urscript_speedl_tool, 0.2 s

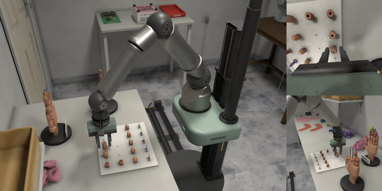R -166 805 792, 0 100 0, -98 0 -22, 34. Camera 841, 0 58 82, 100 0 0

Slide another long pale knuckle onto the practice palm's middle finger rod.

speedl(in_tool([0.000, 0.000, 0.000, 0.00, 0.00, 0.02]), a=5)
rq_move(176)
